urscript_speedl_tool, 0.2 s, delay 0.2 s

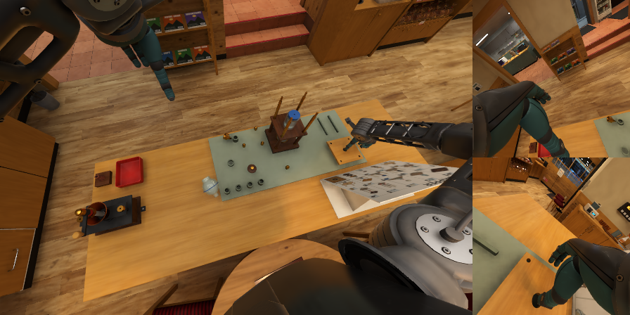R 623 740 379, 2 100 -8, 97 0 26, 66, tips 15 6 124, 23 87 125, 7 88 125, -10 40 66. L -158 232 280, 0 100 0, 52 0 -86, 96, tips 15 12 123, 21 -106 124, 4 -106 125, -13 -107 122. Head -31 67. Camera 795, 0 92 39, 100 0 0

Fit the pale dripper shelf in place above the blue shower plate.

speedl(in_tool([0.002, 0.000, 0.025, 0.00, 0.00, 0.00]), a=5) # right
rq_move(79) # right
set_thumb([0.000, 0.000, 0.000]) # right
set_index([0.000, 0.000, 0.000]) # right
set_middle([0.000, 0.000, 0.000]) # right
set_ring([0.000, 0.000, 0.000]) # right
speedl(in_tool([0.000, 0.000, 0.000, 0.00, 0.00, 0.00]), a=5) # left
rq_move(0) # left
set_thumb([0.000, 0.000, 0.000]) # left
set_index([0.000, 0.000, 0.000]) # left
set_middle([0.000, 0.000, 0.000]) # left
set_ring([0.000, 0.000, 0.000]) # left
set_head([0.00, 0.00])
